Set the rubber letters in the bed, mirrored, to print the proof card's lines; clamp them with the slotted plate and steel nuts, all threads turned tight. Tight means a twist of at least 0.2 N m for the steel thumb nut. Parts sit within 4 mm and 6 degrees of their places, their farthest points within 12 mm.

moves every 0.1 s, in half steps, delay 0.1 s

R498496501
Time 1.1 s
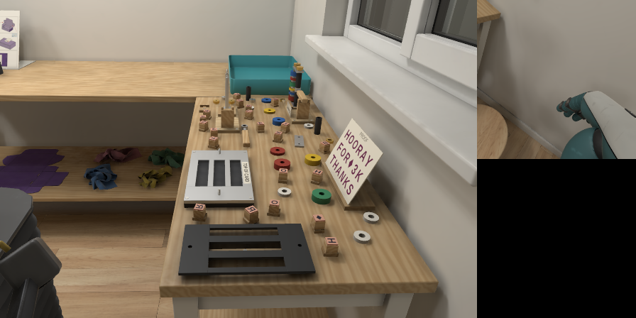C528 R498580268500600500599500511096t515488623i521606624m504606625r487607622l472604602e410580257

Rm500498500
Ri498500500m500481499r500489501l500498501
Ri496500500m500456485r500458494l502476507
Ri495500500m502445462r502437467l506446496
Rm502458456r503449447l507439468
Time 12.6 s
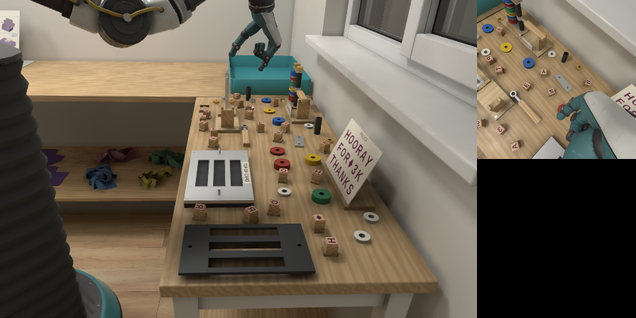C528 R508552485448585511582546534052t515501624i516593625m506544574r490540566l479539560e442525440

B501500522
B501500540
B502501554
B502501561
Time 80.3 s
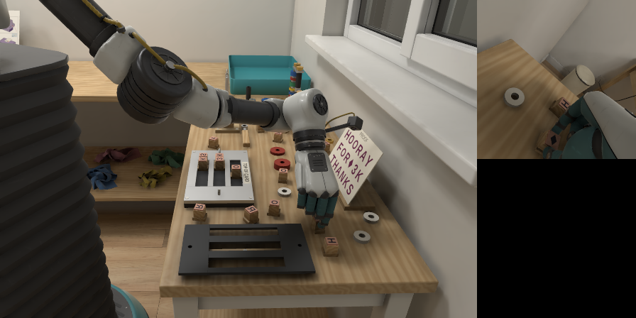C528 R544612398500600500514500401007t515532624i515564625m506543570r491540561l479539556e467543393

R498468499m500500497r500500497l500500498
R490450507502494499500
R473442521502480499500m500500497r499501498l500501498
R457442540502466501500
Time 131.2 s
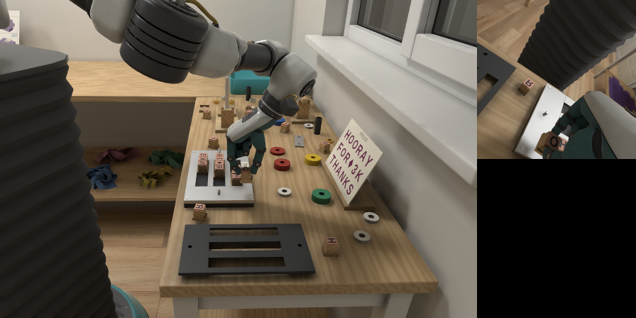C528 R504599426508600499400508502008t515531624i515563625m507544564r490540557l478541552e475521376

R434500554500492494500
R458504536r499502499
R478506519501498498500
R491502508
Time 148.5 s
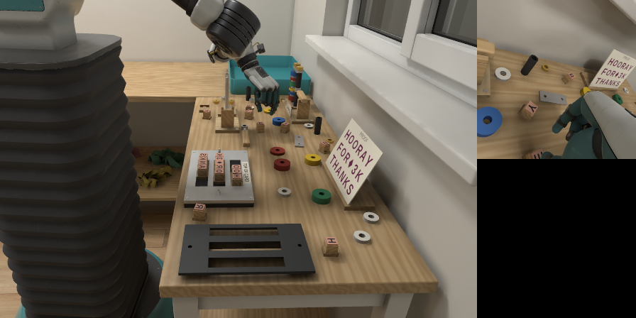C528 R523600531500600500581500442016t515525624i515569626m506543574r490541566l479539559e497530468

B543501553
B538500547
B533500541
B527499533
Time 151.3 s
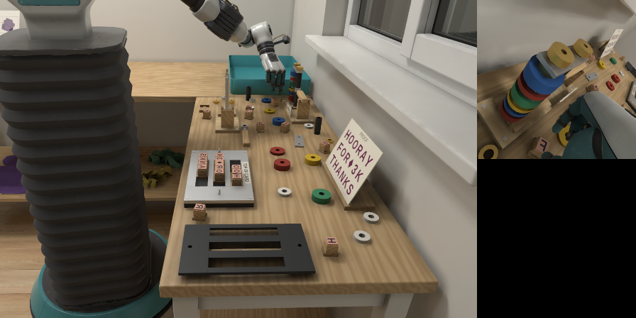C528 R538603590500600500543500410016t515525624i515569626m506543574r490541566l479539559e488535544

hold
hold
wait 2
R497494495
R495492494
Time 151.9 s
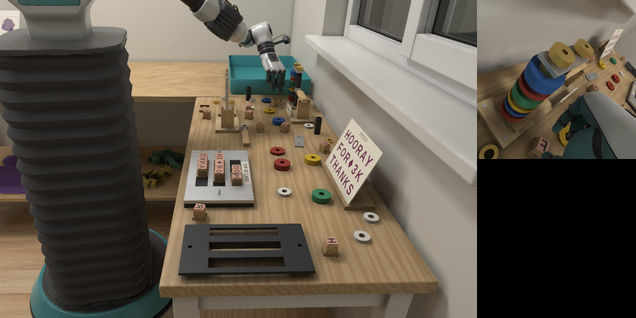C528 R538603590500600500543500410016t515525624i515569626m506543574r490541566l479539559e488535544

hold
hold
hold
R499508498
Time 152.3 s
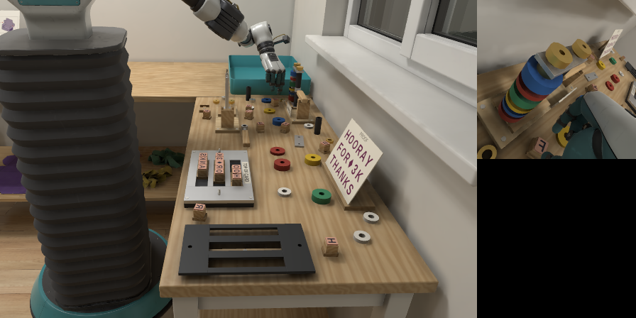C528 R538603590500600500543500410016t515525624i515569626m506543574r490541566l479539559e489535543

R499520496500498500500
R497530495
R497532497
R496528499
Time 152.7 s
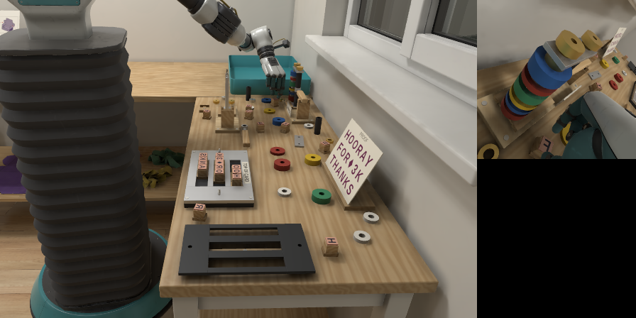C528 R538608589500600500543500410016t515525624i515569626m506543574r490541566l479539559e486537545

R494518498
R496506499
hold
hold
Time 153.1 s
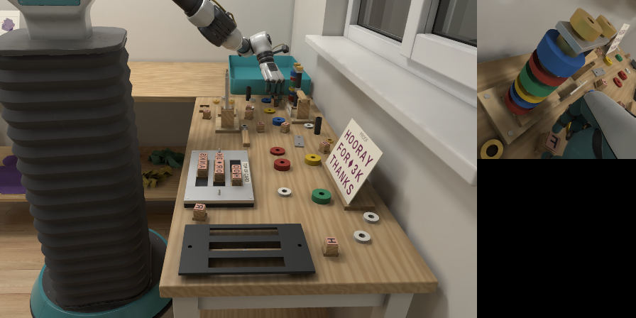C528 R538612589500600499543500410016t515525624i515569626m506543574r490541566l479539559e483540547

hold
Rt500505500i500494500
hold
Rt500505500i501493500
Rt500504500i501493500
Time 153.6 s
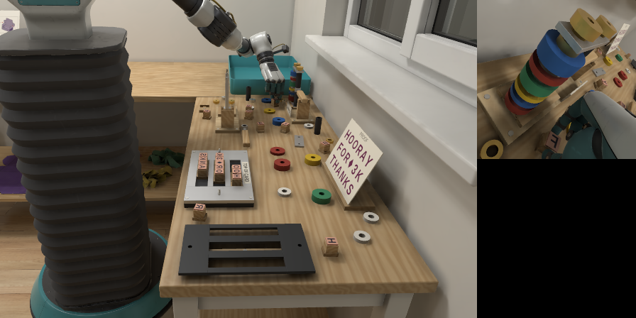C528 R538612589500600500543500410010t515529624i515564626m506543574r490541566l479539559e482540547

Rt500503499i501494498
Rt500509497i501490496m500500497r500500498l500501498
Rt501515495i502486494r500500497l501500497
Rm500500497l501501497
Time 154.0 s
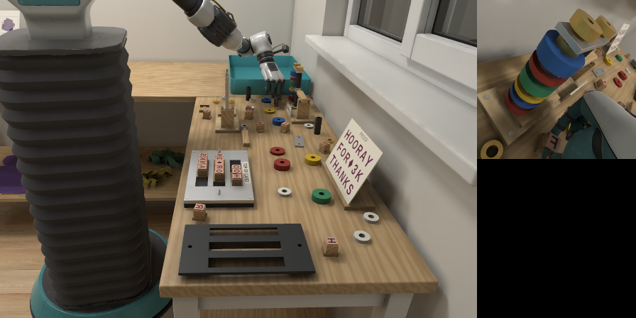C528 R538612589500600500543500410009t515529624i516561625m506544573r490541565l479539558e483540547

Rt502515496i502487496m500500497r500500497l501501498
Rm500500497r499500497l500500498
R497486497m500500497l500500498
R499470498m500500497r500500497l500500498
R492448500502496501500
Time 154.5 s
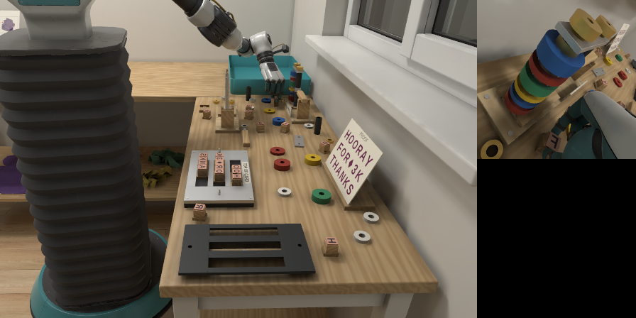C528 R538612589500600500543500410008t515530624i516562625m506544569r490541561l479540555e483540547

R478430504502486501500m500500497r500501497l500501498
R455432510500472500500
R424454517500452500500m500500497l500501498
R404480522500440500500r500501498
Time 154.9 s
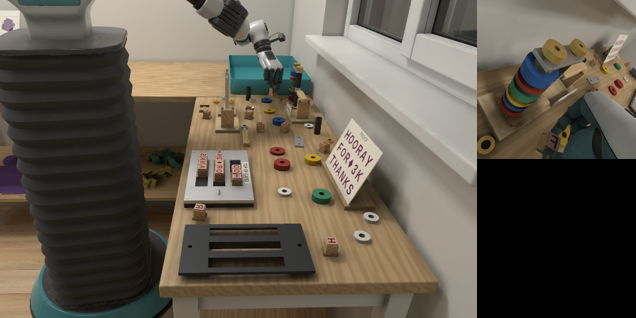C528 R534600591501600500552500415008t515530624i516562625m506544566r490541558l478541552e493531538

R404490522500440500500
R419494520499448502500m500501498r500501499l500501499
R441494516499462502500
R462496510500476500500
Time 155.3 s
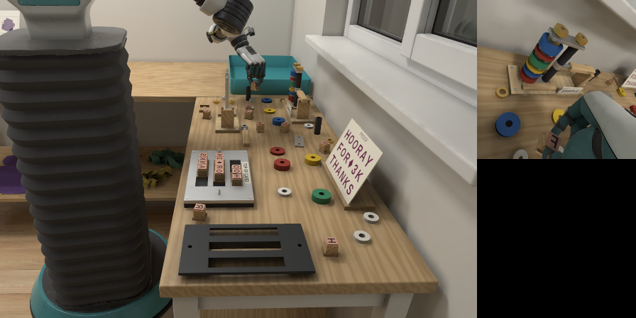C528 R516598595501600500581500442008t515530624i516562625m506544563r490542556l478541551e495529530

R482498505500488500500
hold
hold
hold
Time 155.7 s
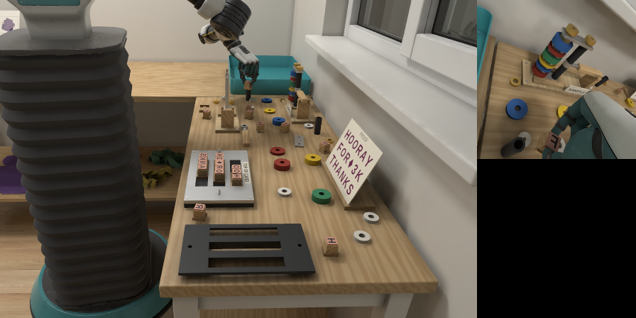C528 R511598596500600500588500452008t515530624i516562625m506545562r490542556l478542551e494532529

R498496499
B499500498
B493501489
B482503475
B471506459
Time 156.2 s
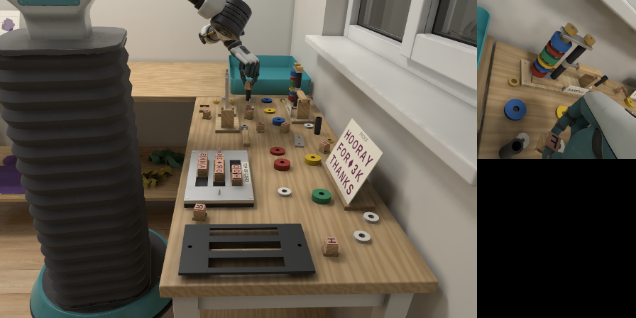C528 R512598594500600500587500450008t515530624i516562625m506545562r490542556l478542551e494531527

B463508446
B456510435
B452511430
B451511428
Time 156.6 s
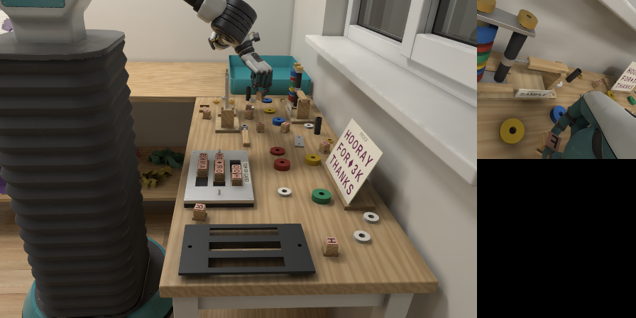C528 R523598558500600500579500438008t515530624i516562625m506545562r490542556l478542551e496530494

B452511430
B456510435
B464508446
B472506458
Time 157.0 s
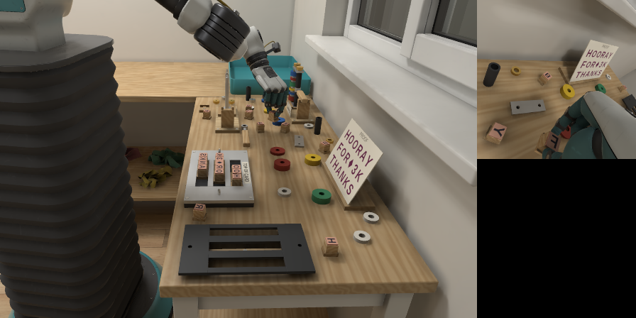C528 R529597507500600501564500424008t515530624i516562625m506545562r490542556l478542551e490531451

B483503473
B492501488
B493498489
B484496478
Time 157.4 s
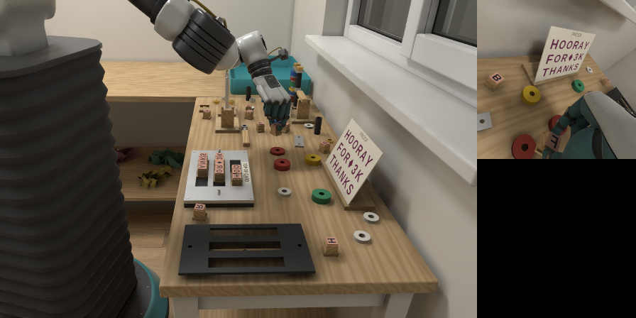C528 R529597485501600501557500418008t515530624i516562625m506545562r490542556l478542551e484533434

B473493461
B462491447
B453489436
B448489429
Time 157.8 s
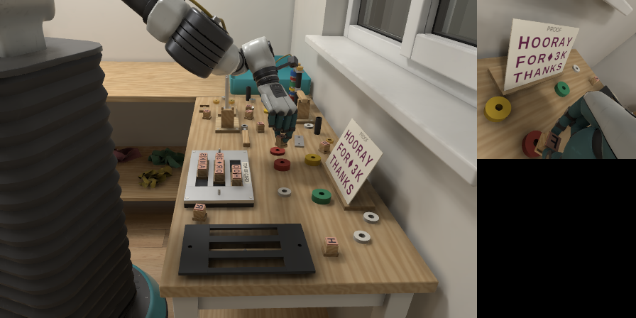C528 R531598461500600500549499413008t515530624i516562625m506545562r490542556l478542551e481531412

B448489427
B451490430
B455491437
B462492446
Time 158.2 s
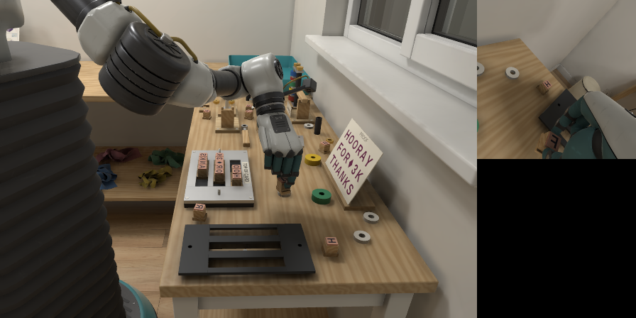C528 R525598405500600501530500405008t515530624i516562625m506545562r490542556l478542551e466531369

B472493460
B483495475
B493498490
hold
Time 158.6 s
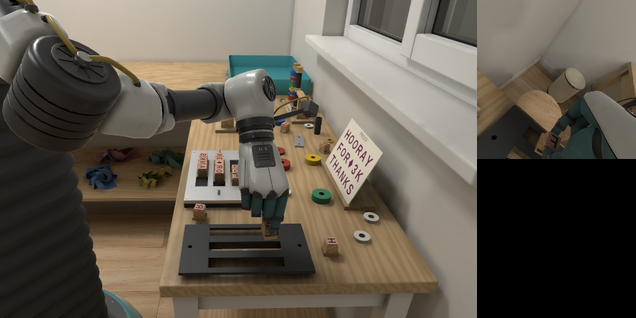C528 R516597374501600501518500402008t515530624i516562625m506545562r490542556l478542551e453532346

hold
hold
hold
hold
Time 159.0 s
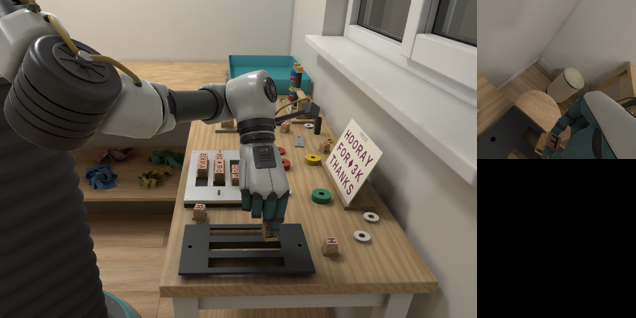C528 R516598375500600500517500402008t515530624i516562625m506545562r490542556l478542551e453532345

hold
hold
hold
R493496517500490500500
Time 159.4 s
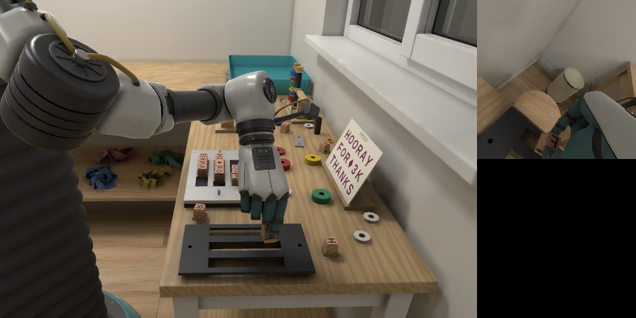C528 R516597374501600500518500402008t515530624i516562625m506545562r490542556l478542551e453531345

R486498533502478501500
R474500559504460501500
R468500580504446501500
R461500599505432504500
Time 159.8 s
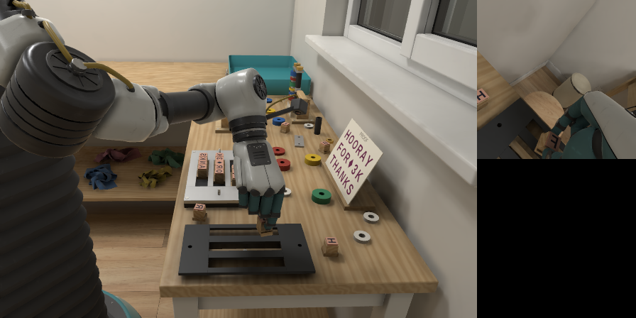C528 R514598380500600501532501405008t515530624i516562625m506545562r490542556l478542551e450535345

R457500610505424504500t503514496
R453500618505420504500
R453502618505418506500
R455500618503418505500
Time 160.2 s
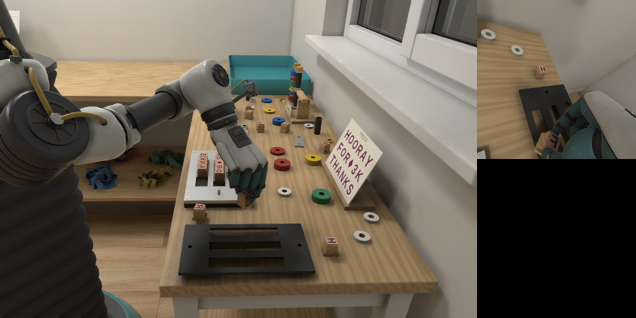C528 R505598401496600504574506433008t516530624i516562625m506545562r490542556l478542551e437551353

R456502614503420505500
R459502605502428507500
R465502590500438506500
R475504564501456504500
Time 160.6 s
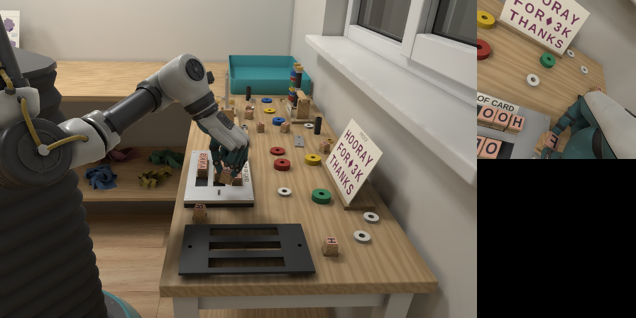C528 R496599424490599502598510482008t517530624i516562625m506545562r490542556l478542551e425563367

R485508537501474502500
R493506517500488500500
Rt500514496
hold
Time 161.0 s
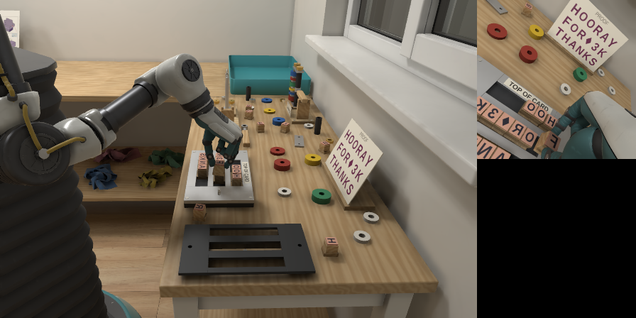C528 R492600433488599499599512504008t517530624i516562625m506545562r490542556l478542551e420566374

hold
hold
hold
R500500500
R502502501
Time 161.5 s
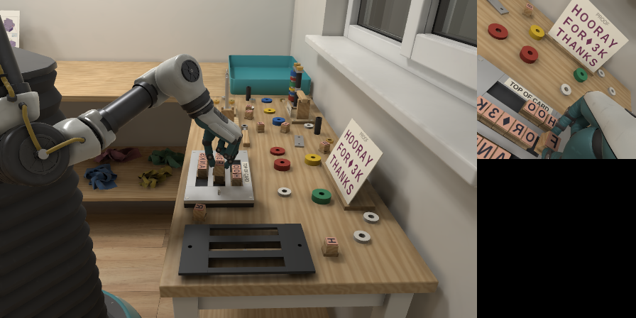C528 R492600433488599499599512505008t516530624i516562625m506545562r490542556l478542551e420566374

hold
hold
hold
R498506501502498501500
R496516501502496501500
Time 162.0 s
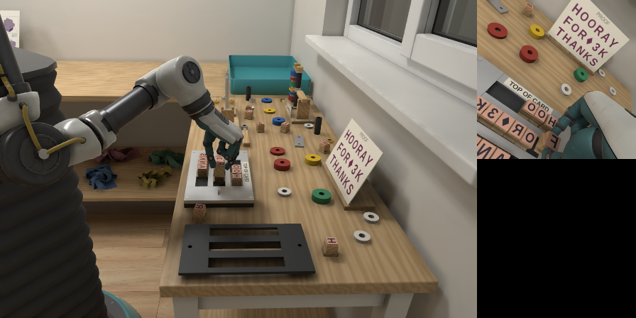C528 R492601433488599499599512505008t516530624i516562625m506545562r490542556l478542551e420566374

R495520503
R498516508500498500500
R498514506
R499512504
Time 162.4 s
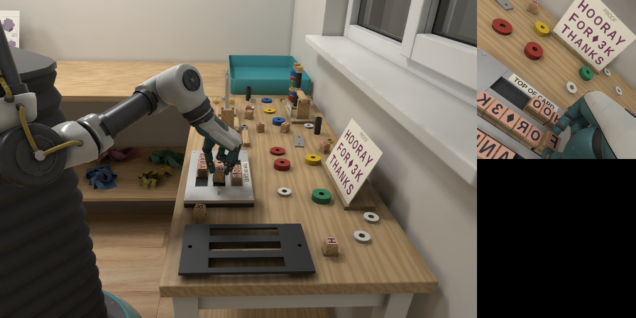C528 R492605434488599499599512507008t516530624i516562625m506545562r490542556l478542551e419566374

R499510502
R499508502
R502502501
R504500501501500498500
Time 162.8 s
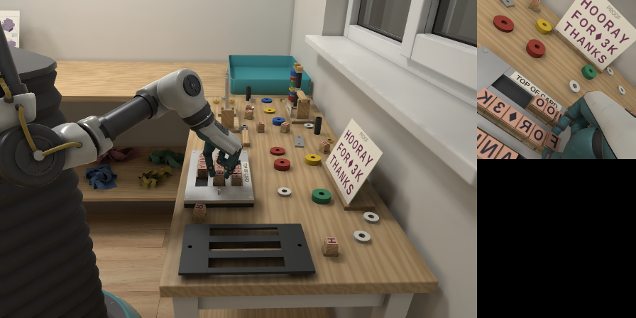C528 R492608434488599499599512507008t516530624i515562625m506545562r490542556l478542551e418566374

R502502501500500492500
R496504501500500485500
R492506500501500484500
R491506502501500484500
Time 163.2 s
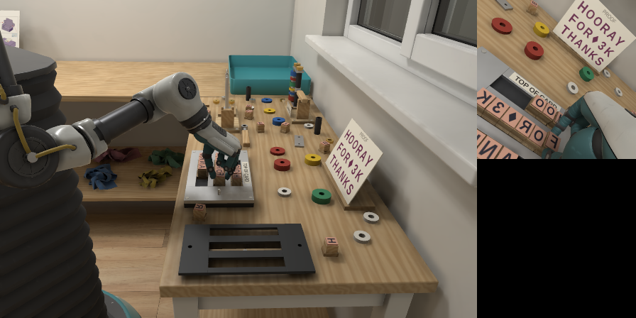C528 R492608434494600500600506507008t516530624i516562625m506545562r490542556l478542551e416567374

hold
hold
R498498501
hold
hold
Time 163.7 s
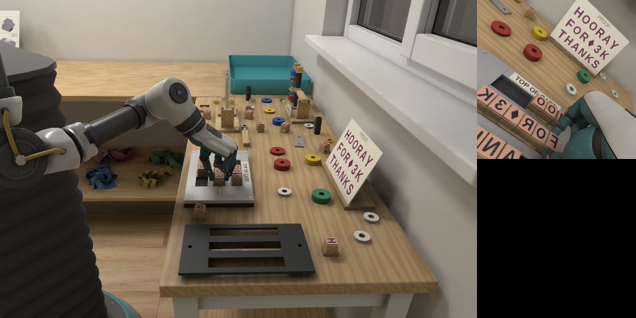C528 R492609434500600500600500507008t516530624i516562625m506545562r490542556l478542551e411567374

Rt500507498i501493498
Rt501500500i500499500
Rt500498500i500502500
Rt500496500i500504500
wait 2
